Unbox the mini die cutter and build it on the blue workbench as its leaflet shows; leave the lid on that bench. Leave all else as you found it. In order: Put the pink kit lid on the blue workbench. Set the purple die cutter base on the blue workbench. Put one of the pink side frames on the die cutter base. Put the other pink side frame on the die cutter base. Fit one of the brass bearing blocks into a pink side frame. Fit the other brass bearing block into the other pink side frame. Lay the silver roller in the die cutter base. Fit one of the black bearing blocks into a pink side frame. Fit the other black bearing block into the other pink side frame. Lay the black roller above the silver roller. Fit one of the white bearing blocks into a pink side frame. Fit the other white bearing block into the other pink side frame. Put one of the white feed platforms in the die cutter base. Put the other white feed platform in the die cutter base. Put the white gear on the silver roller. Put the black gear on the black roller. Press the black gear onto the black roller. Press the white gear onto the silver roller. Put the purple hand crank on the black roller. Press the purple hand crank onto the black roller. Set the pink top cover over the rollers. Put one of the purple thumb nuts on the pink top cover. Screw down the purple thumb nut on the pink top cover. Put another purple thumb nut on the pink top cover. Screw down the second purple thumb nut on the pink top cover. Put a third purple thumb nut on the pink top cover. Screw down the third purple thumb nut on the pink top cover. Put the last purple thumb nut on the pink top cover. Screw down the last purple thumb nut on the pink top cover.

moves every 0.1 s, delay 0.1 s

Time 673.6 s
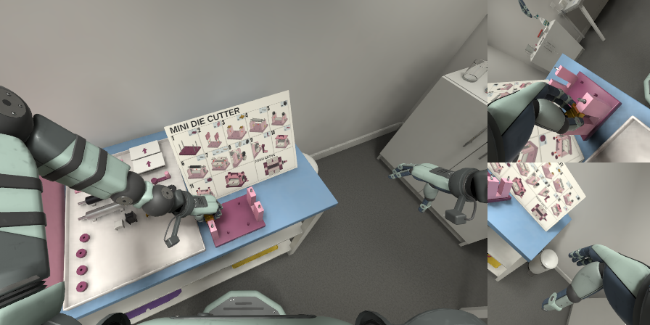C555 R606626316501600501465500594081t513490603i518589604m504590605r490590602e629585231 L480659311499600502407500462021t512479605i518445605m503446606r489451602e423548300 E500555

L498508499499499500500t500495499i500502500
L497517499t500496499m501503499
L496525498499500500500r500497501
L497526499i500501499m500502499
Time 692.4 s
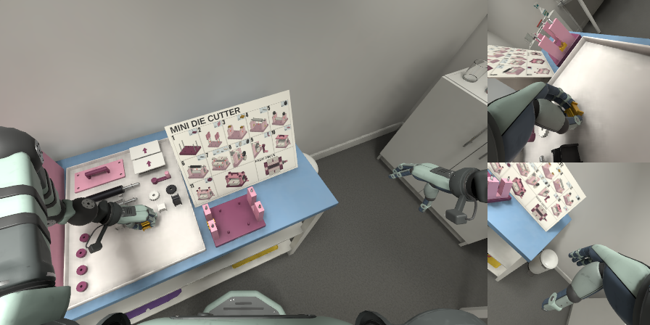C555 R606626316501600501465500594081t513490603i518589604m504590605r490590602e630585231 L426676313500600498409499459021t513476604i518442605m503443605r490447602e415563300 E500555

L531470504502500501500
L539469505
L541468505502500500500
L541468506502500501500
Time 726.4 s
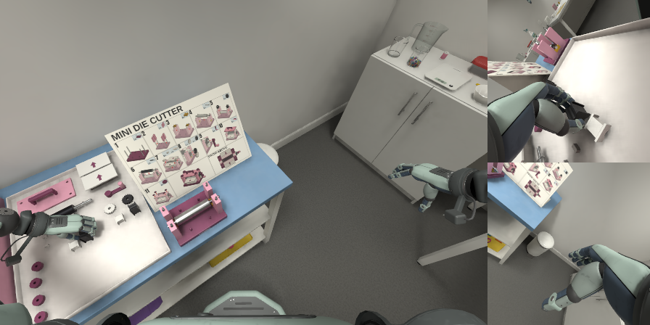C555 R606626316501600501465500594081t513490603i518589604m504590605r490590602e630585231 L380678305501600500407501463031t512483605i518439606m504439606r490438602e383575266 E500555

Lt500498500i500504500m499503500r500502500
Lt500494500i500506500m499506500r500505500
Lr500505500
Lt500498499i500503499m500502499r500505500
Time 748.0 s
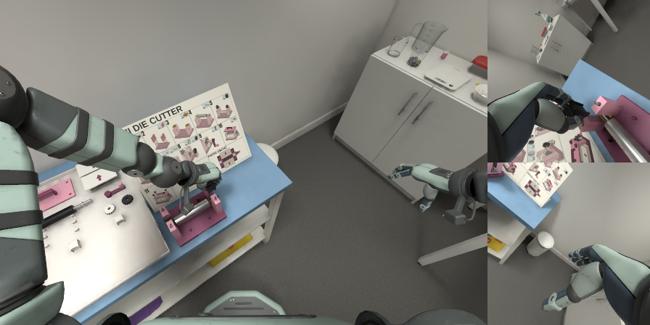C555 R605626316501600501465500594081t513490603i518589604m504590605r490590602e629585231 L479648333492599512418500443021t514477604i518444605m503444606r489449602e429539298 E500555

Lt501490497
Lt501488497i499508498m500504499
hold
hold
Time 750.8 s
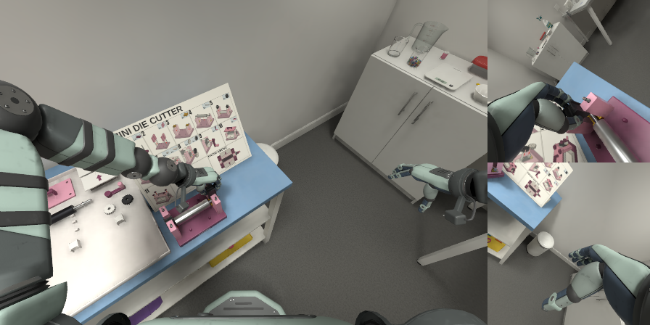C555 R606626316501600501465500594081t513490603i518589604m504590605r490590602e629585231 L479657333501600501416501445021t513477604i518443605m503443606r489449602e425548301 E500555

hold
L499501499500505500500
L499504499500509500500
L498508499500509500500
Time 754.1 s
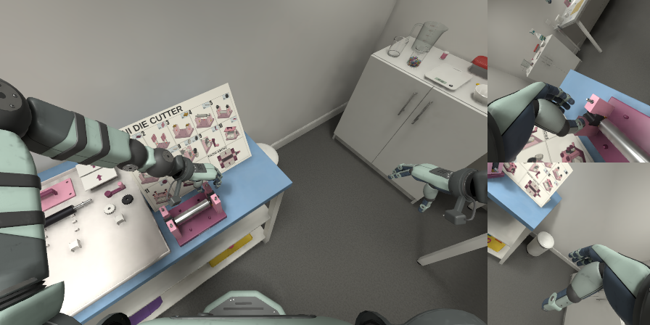C555 R606626316501600501465500594081t513490603i518589604m504590605r490590602e629585231 L478652333501600500409501458031t513483604i517439606m503439606r489439602e425545300 E500555

hold
hold
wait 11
E502500
E518500
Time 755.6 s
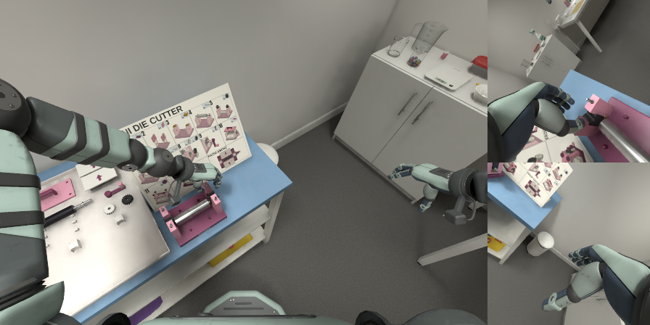C555 R606626316501600501465500594081t513490603i518589604m504590605r490590602e629585231 L479652333501600500409501458031t513483604i517439606m503439606r489439602e425545300 E500555

E547501
E581501
E609501
E622501
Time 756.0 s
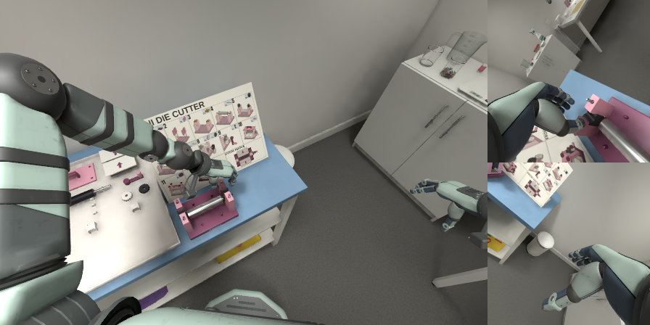C555 R621626292501600501486500599081t513490603i518589604m504590605r490590602e626585204 L501652336501600500402501479031t513483604i517439606m503439606r489439602e441545315 E512555

E618501
E596501
E562501
hold
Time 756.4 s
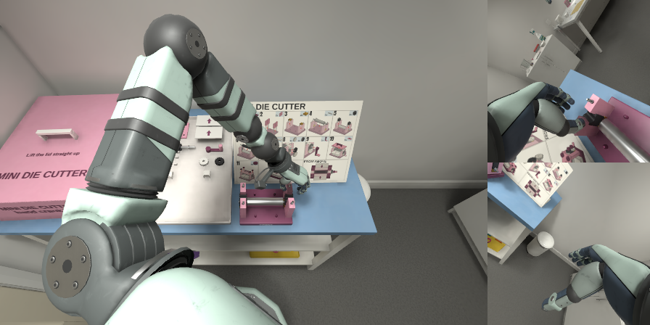C555 R636626231501600500533500594081t513490603i518589604m504590605r490590602e600585151 L549652326501600499403501526031t513483604i517439606m503439606r489439602e487545334 E539555

hold
hold
hold
hold
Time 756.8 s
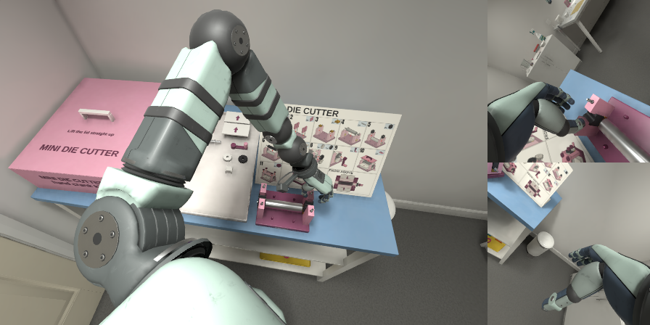C555 R635626222501600500540500592081t513490603i518589604m504590605r490590602e593585144 L556652322501600499406501533031t513483604i517439606m503439606r489439602e494545335 E543555

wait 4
L497498501500499500500
L492491505500497500500t499503501i500496500m500496500r500496500
L485485511500493500500t499505501i500494500m500494500r500494500
L472487520500488499500t499505500
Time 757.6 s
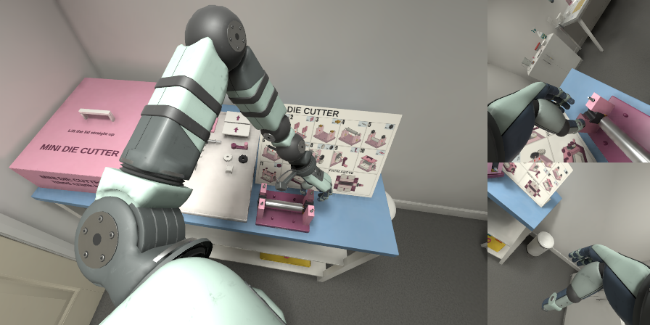C555 R635626222501600500540500592081t513490603i518589604m504590605r490590602e593585144 L553649325501600499404501528037t513485605i517436606m503436606r489436602e490541335 E543555

L462493527500484499500
L457498531499482500500
L457499533499482500500
L457500533500482500500
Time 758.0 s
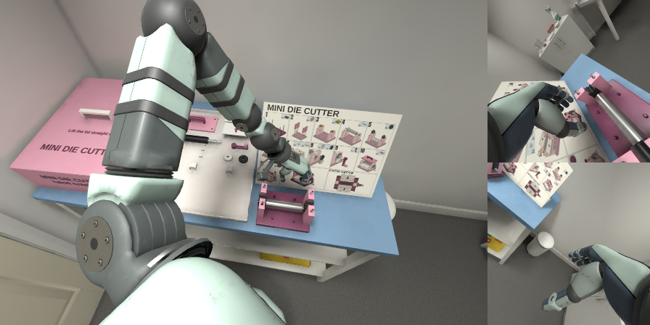C555 R636626222501600500540500592081t513490603i518589604m504590605r490590602e594585144 L536647338502600499400502503042t512488604i517433606m503433606r489433602e473539338 E544555

L457500532500481500500e460501501
L457500532500481500500e461502499
L457500532500481501500e464501496
L457499532500481501500
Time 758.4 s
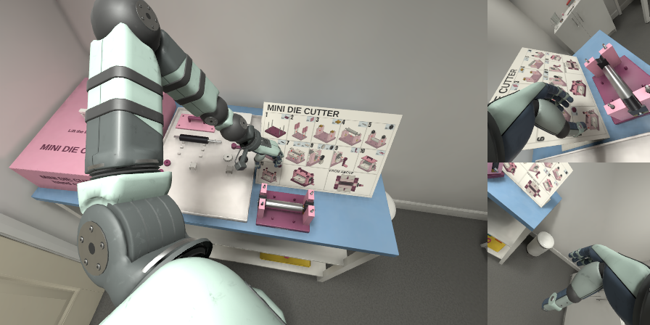C555 R636626222501600500540500592081t513490603i518589604m504590605r490590602e594585144 L518647352501600499403501475042t512488604i517433606m503433606r489433602e456540337 E543555

L457499533500481500500
L457500533501482500500
L458500532501481500500
L458501532500481500500
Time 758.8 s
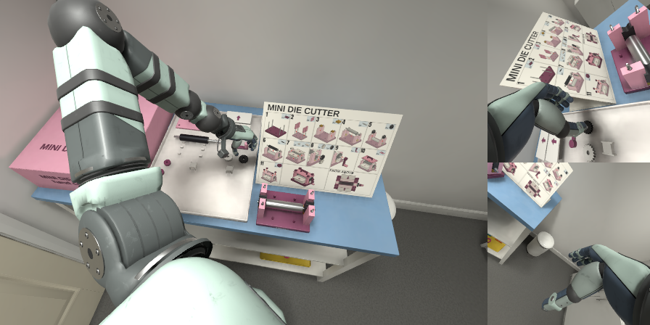C555 R636626222501600500540500592081t513490603i518589604m504590605r490590602e594585144 L500647367502600500414501449042t512488604i517433606m503433606r489433602e445540334 E543555

L458503532500481501500
L458507532500482501500
L458511532500482500500e485514500
L458516532500482500500e485520502
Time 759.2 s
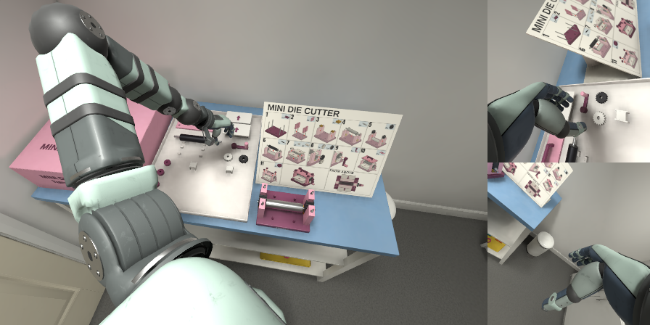C555 R636626222501600500540500592081t513490603i518589604m504590605r490590602e594585144 L482650381501600500432501427042t512488604i517433606m503433606r489433602e438544333 E543555

L460520531500482500500e488524504
L461523529500483501500e491527505
L463525529500483501500
L465525528501484500500
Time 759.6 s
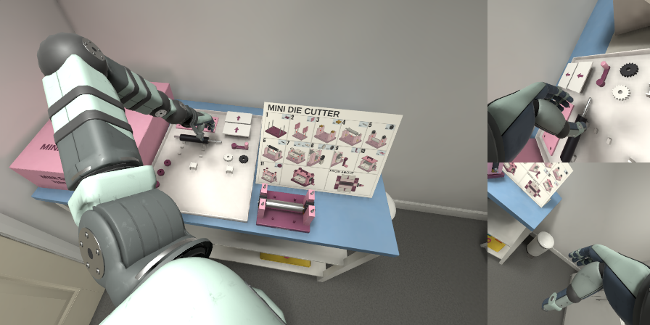C555 R636626222501600500540500592081t513490603i518589604m504590605r490590602e594585144 L466660395500600499453500412042t512488604i517433606m503433606r489433602e434555335 E543555

L466523526501485500500
L472518520501488500500
L481512514500491500500
L491505506
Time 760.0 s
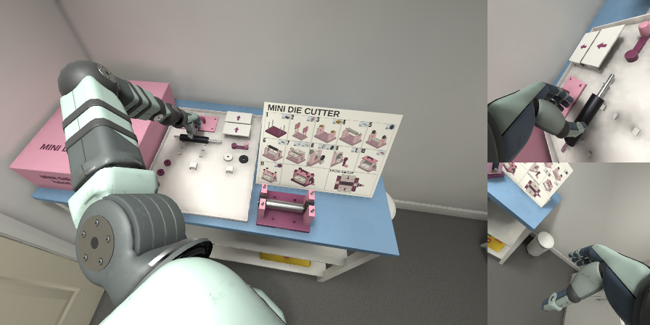C556 R636626222501600500540500592081t513490603i518589604m504590605r490590602e594585144 L454668404501600500470500404042t512488604i517433606m503433606r489433602e434566337 E543555

L497501501
L500499499501500500500
hold
hold
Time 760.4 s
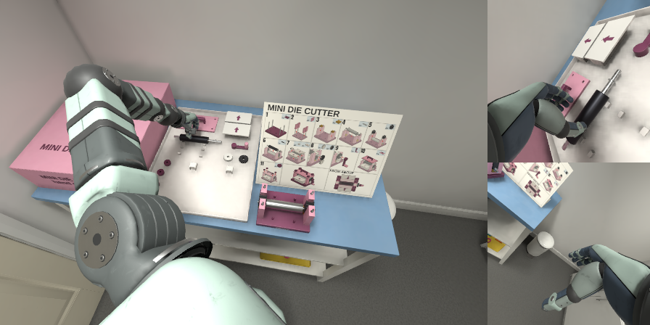C555 R636626222501600500540500592081t513490603i518589604m504590605r490590602e594585144 L453669405500600500471500404042t512488604i517433606m503433606r489433602e434566337 E543555

hold
hold
hold
L501498498
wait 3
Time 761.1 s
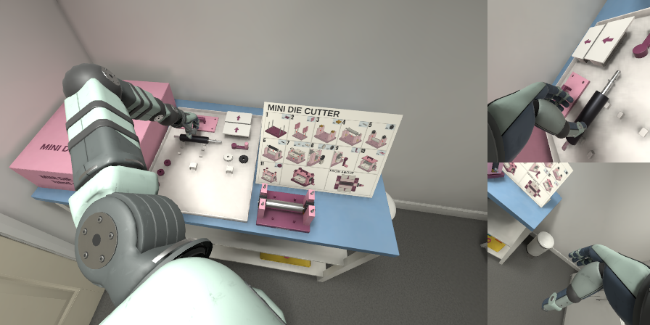C556 R636626222501600500540500592081t513490603i518589604m504590605r490590602e594585144 L453669404500600500471500404042t512488604i517433606m503433606r489433602e434566337 E543555

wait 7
L499508500
L499517501
L499520501
L500518501500501499500
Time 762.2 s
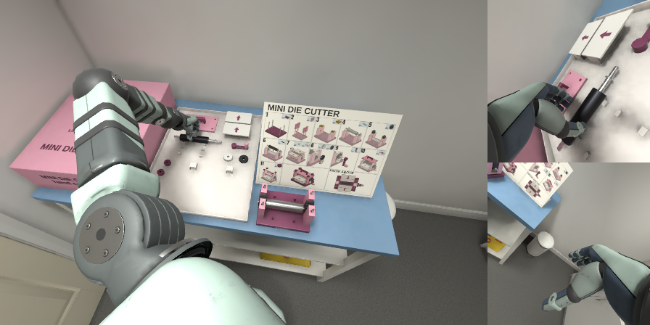C555 R636626222501600500540500592081t513490603i518589604m504590605r490590602e594585144 L453675405500600500471500404042t512488604i517433606m503433606r489433602e437571339 E543555

L500517500
L499515499
L500508498
L500502498
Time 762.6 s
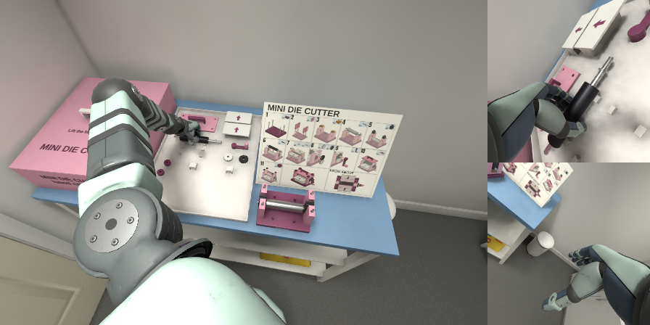C556 R636626222501600500540500592081t513490603i518589604m504590605r490590602e594585144 L453681405501600500471500404042t512488604i517433606m503433606r489433602e440576340 E543555

L500499499
Lt500497500i500502500m500502500r501502500
Lt500494500i500505500m500506500r501505500
Li500505500
Lt500495500i500506500m500506500r500505500
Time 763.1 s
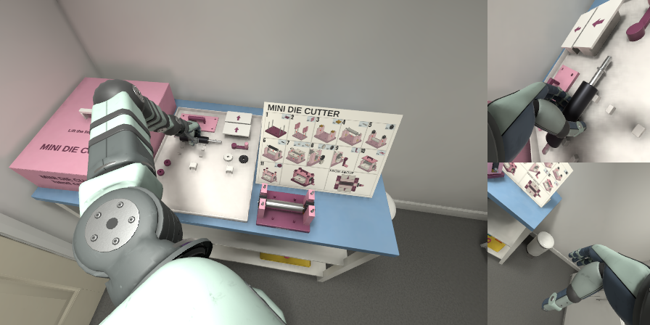C556 R636626222501600500540500592081t513490603i518589604m504590605r490590602e594585144 L453681405501600500471500404036t512485605i517436606m503437606r490436602e440576340 E543555

Lt500496500i500506500m500506500r500504500
Lt500496500i500506500m500506500r500504500
Lt500496500i500506500m500506500r500504500
Lt500501500i500501500m500506500r500504500
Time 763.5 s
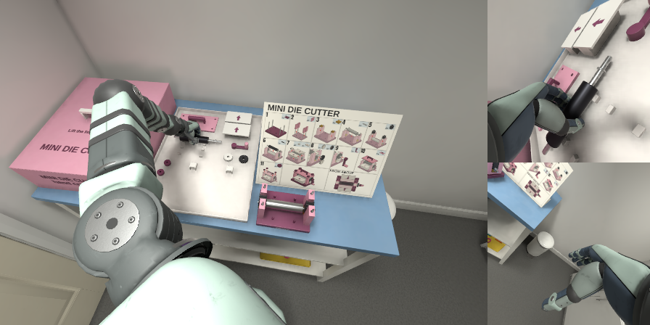C556 R636626222501600500540500592081t513490603i518589604m504590605r490590602e594585144 L453681405501600500471500404026t512481605i517442606m503444606r490441602e440576340 E543555

Lt500496499i500504499m501502499r500506500
Lt501489497i500507498m501502498r500507500
Lt502482495i500510497m501504497
Lt501482495i500511497m500505498r500502499
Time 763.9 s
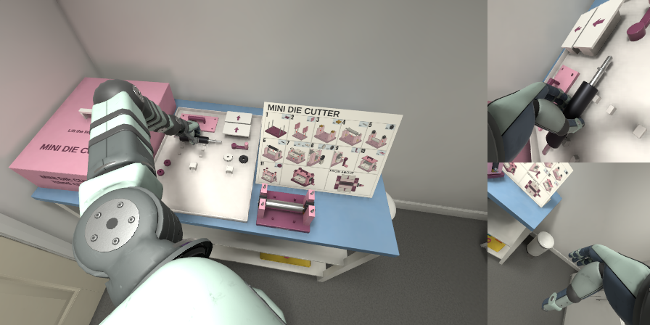C556 R636626222501600500540500592081t513490603i518589604m504590605r490590602e594585144 L453681405501600500471500404024t513480604i517443606m504445605r490446602e440576340 E543555

Lr500503499
hold
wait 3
L500496500
hold
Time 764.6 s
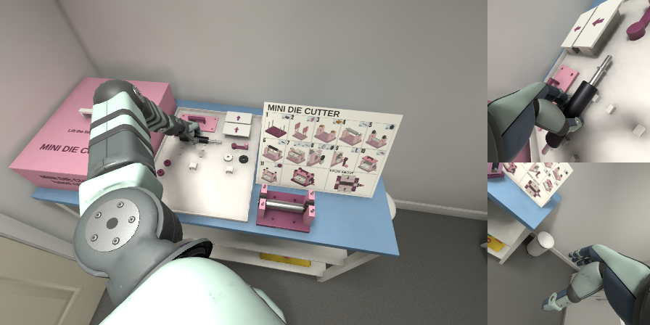C556 R636626222501600500540500592081t513490603i518589604m504590605r490590602e594585144 L453681405501600500471500404022t513479604i518444605m503445605r489447602e440576340 E543555

hold
L499498499
hold
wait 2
L500487499
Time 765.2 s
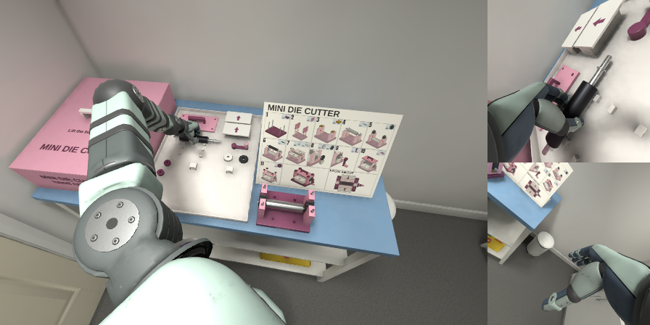C556 R636626222501600500540500592081t513490603i518589604m504590605r490590602e594585144 L453681405501600500471500404022t513480604i518444605m503446605r489447602e440576340 E543555

L501477498
L508473491
L516472482r501504499
L525472474
